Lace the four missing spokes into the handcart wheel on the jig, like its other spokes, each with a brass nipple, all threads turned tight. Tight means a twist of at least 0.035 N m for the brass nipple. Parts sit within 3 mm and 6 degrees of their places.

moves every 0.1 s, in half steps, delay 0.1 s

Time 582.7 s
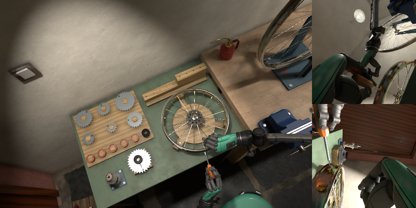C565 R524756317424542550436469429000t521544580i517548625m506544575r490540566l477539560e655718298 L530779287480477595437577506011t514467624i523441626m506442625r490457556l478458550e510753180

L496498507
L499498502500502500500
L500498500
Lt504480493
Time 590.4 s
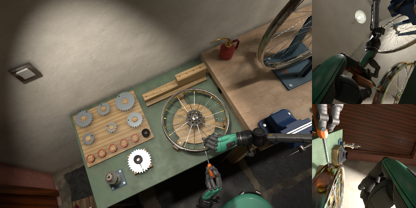C565 R524756317424542550436469429000t521544580i517548625m506544575r490540566l477539560e655718298 L531779288482476595437577507011t514468624i523441625m506443625r490457556l478458550e511753182

hold
hold
hold
L500498497501500496500
L500498497501500493500
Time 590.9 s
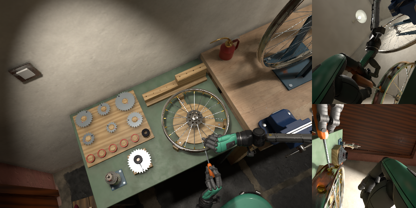C565 R524756317424542550436469429000t521544580i517548625m506544575r490540566l477539560e655718298 L531779288482475595438578508011t514468624i523441625m506443625r490457556l478458550e512753182

hold
L499500502
hold
L499498502
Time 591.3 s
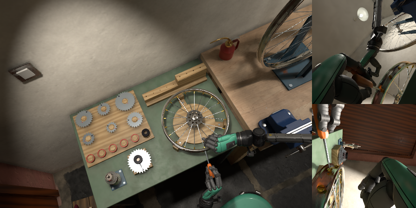C565 R524756317424542550436469429000t521544580i517548625m506544575r490540566l477539560e655718298 L530779288481476595440580508011t514468624i523441625m506443625r490457556l478458550e512754182

hold
L499500502
hold
L502500501499500502500
L502500501
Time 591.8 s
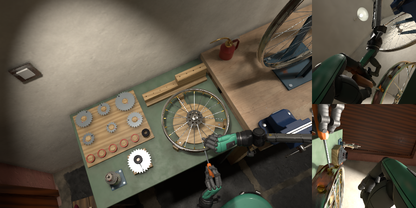C565 R524756317424542550436469429000t521544580i517548625m506544575r490540566l477539560e655718298 L530779288481476595440579508011t514468624i523441625m506443625r490457556l478458550e512754183

L499500502500500503500
L499498502500500503500
L500498503499500504500
L499498502498498506500
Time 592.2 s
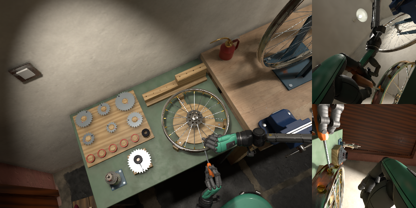C565 R524756317424542550436469429000t521544580i517548625m506544575r490540566l477539560e655718298 L530779288481476595438578508011t514468624i523441625m506443625r490457556l478458550e512753183

L499498502498498509500
L500498500497496516500
L500498500495496522500
L500500500497498516500
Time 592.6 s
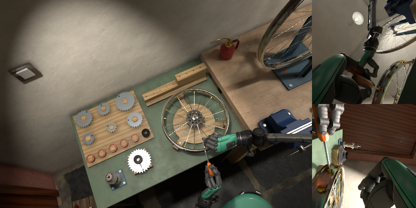C565 R524756317424542550436469429000t521544580i517548625m506544575r490540566l477539560e655718298 L530778289481476595432574505011t514468624i523441625m506443625r490457556l478458550e510753182

hold
hold
hold
L500498500494494519500
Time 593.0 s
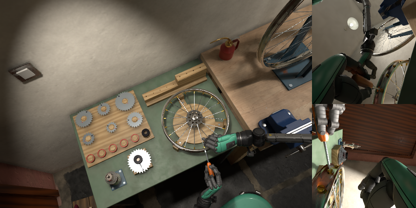C565 R524756317424542550436469429000t521544580i517548625m506544575r490540566l477539560e655718298 L530779289482476595427569504011t514468624i523441625m506443625r490457556l478458550e509752181

L500498500490488542500
L501498498485484564500e454472458
L503498500479478580500
L503498500477478591500
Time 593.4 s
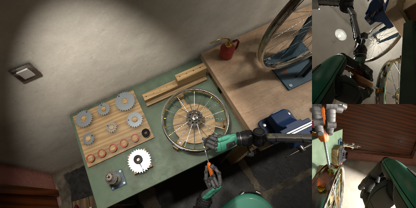C565 R524756317424542550436469429000t521544580i517548625m506544575r490540566l477539560e655718298 L530778289481477596411546493011t514468624i523441625m506443625r490457556l478458550e503749175

L501498498476480593500
L501498498476480593500
L501498498476482593500
L501498498476482593500
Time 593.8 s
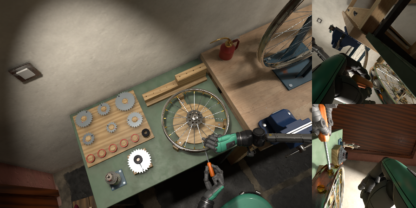C565 R524756317424542550436469429000t521544580i517548625m506544575r490540566l477539560e655718298 L531778289480480596406477475011t514468624i523441625m506443625r490457556l478458550e498744163

L501498498476482593500
L498500499476482593500
L497500497477480591500e575544499
L498500499477478591500
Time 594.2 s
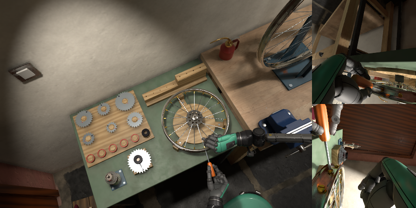C565 R524756317424542550436469429000t521544580i517548625m506544575r490540566l477539560e655718298 L531778289480483597448419475011t514468624i523441625m506443625r490457556l478458550e507749158

L500500500477478591500
L502498501479480592500
L504500501477480594500
L504500501476480593500
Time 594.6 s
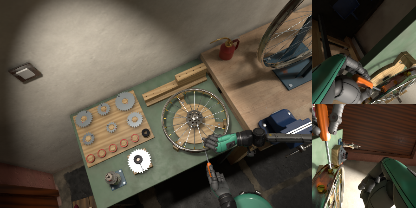C565 R524756317424542550436469429000t521544580i517548625m506544575r490540566l477539560e655718298 L530778289477484596516402488011t514468624i522441625m506443625r490457556l478458550e521757162

L504500501478480590500
L504500501483484572500
L506500500488488551500
L504500495
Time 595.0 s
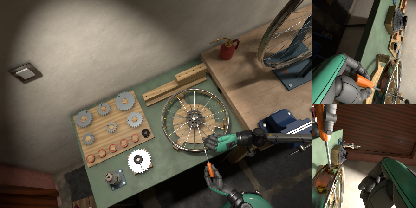C565 R524756317424542550436469429000t521544580i517548625m506544575r490540566l477539560e655718298 L530778289475484595572431508011t514468624i522441625m506443625r490457556l478458550e529760171

L503502490501500498500
L505504488502502489500
L502504491503502487500
L501500496507504480500
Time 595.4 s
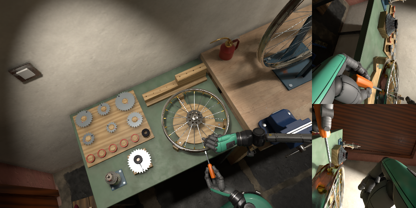C565 R524756317424542550436469429000t521544580i517548625m506544575r490540566l477539560e655718298 L531778287474484595577437510011t514468624i522441625m506443625r490457556l478458550e530760171

L500500497509508465500
L498500499515514439500
L498502499521518415500
L500500500524520405500
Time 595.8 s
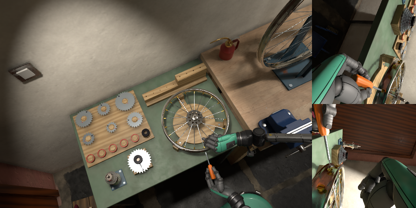C565 R524756317424542550436469429000t521544580i517548625m506544575r490540566l477539560e655719298 L531778286475484595555417501011t514468624i522441625m506443625r490457556l478458550e527759166

L500500500524522402500
L500500500524522402500
L500500500524522402500
L500500500524522402500
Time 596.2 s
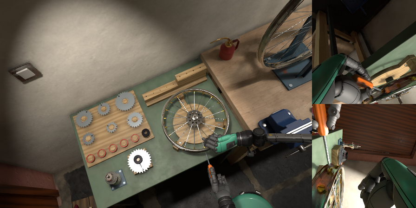C565 R524756317424542550436469429000t521544580i517548625m506544575r490540566l477539560e655719298 L531779286477484596494402483011t514468624i522441625m506443625r490457556l478458550e516754157

L500500500524522402500
L497500500527520402500
L494502500527520402500
L494502500524520402500
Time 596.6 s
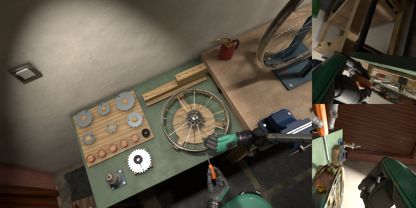C565 R524756317424542550436469429000t521544580i517548625m506544575r490540566l477539560e655719298 L532779287480482596422444473011t514468624i522441625m506443625r490457556l478458550e502746157

L496502502522522403500
L499500502525522403500
L500500500527524404500e530528563
L500500500527524404500
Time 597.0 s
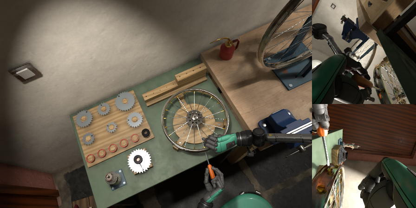C565 R524756317424542550436469429000t521544580i517548625m506544575r490540566l477539560e655719298 L531779287480480596402507481011t514468624i522441625m506443625r490457556l478458550e499746167

L497498500523524409500
L500500500515516436500
L500498503509506468500
L502498501505502488500
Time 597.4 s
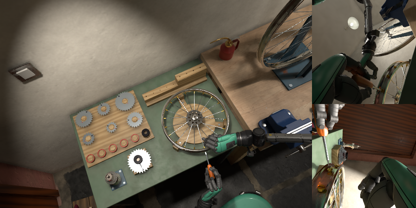C565 R524756317424542550436469429000t521544580i517548625m506544575r490540566l477539560e655718298 L531779287482477596431572505011t514468624i522441625m506443625r490457556l478458550e509752179

L502498501503500497500
hold
hold
hold
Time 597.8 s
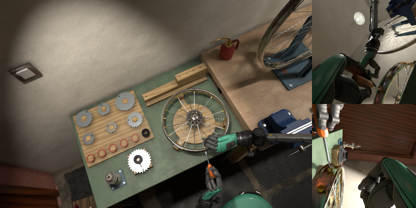C565 R524756317424542550436469429000t521544580i517548625m506544575r490540566l477539560e655718298 L531779287482475595435576507011t514468624i522441625m506443625r490457556l478458550e511753181

L499498502499502492500
L496498505500504484500
hold
hold
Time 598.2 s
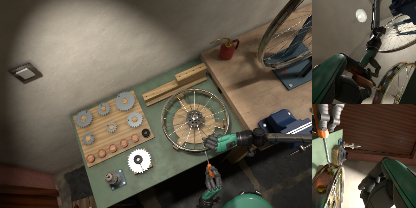C565 R524756317424542550436469429000t521544580i517548625m506544575r490540566l477539560e655718298 L530779287482477595439579508011t514468624i522441625m506443625r490457556l478458550e512753182

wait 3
Lt503480493i499513495
L503498500
hold
hold
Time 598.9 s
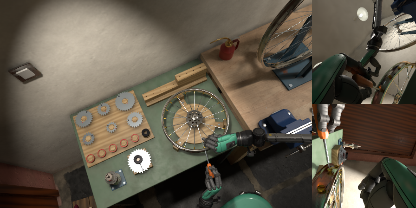C565 R524756317424542550436469429000t521544580i517548625m506544575r490540566l477539560e655718298 L530779288482477595440580508011t514468624i524442625m506443625r490457556l478458550e512754182

hold
L497500500501500498500
hold
L499498502503500500500
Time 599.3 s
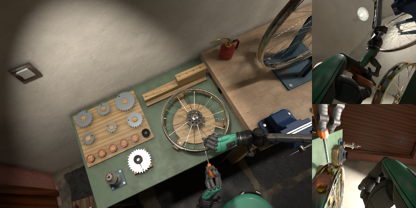C565 R524756317424542550436469429000t521544580i517548625m506544575r490540566l477539560e655718298 L530779288481476595441580508011t514468624i524442625m506443625r490457556l478458550e512754182

hold
L498500499
hold
hold
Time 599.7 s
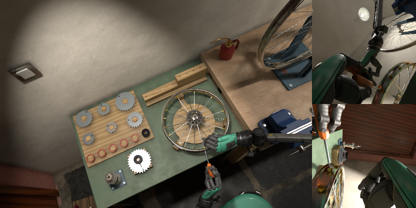C565 R524756317424542550436469429000t521544580i517548625m506544575r490540566l477539560e655718298 L530779288481475595441580509011t514468624i524442625m506443625r490457556l478458550e513754183

Lt504480494i497513495
hold
L502500501498500499500
hold
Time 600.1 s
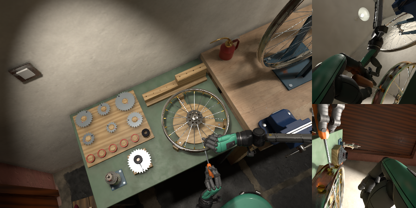C565 R524756317424542550436469429000t521544580i517548625m506544575r490540566l477539560e655718298 L530779288481475595441580509011t515468624i524442625m506443625r490457556l478458550e513754183

hold
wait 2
L500498503
hold
hold
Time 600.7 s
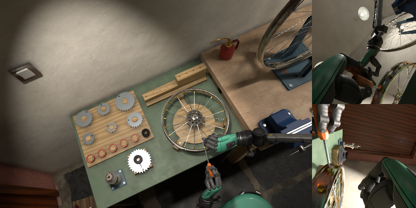C565 R524756317424542550436469429000t521544580i517548625m506544575r490540566l477539560e655718298 L530779288481476595441580509011t515468624i524442625m506443625r490457556l478458550e513754183

L500502500
L500502500500498503500
hold
L500498503
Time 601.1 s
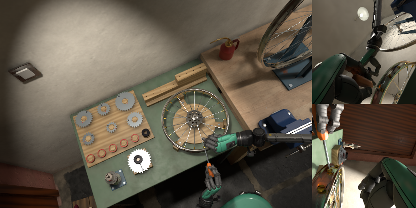C565 R524756317424542550436469429000t521544580i517548625m506544575r490540566l477539560e655718298 L530779288481476595440580508011t515468624i524442625m506443625r490457556l478458550e513754183

L500498503498500506500
L499496502498498511500
L499498502497496519500
L499498502495496522500
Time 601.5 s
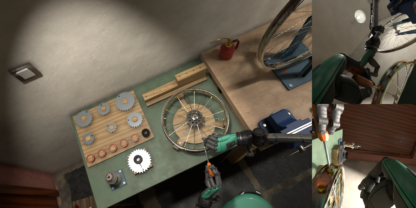C565 R524756317424542550436469429000t521544580i517548625m506544575r490540566l477539560e655718298 L530779289481476595435576507011t515468624i524442625m506443625r490457556l478458550e512753182

L500498500497496516500
hold
L500500500500500500500
L500500500
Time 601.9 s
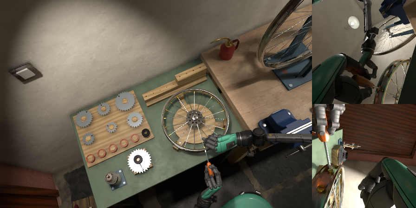C565 R524756317424542550436469429000t521544580i517548625m506544575r490540566l477539560e655718298 L530778289481476595428570504011t515468624i524442625m506443625r490457556l478458550e509752180

hold
hold
L500498500496496520500
L502498501490490542500e464480474
L502498501484482565500
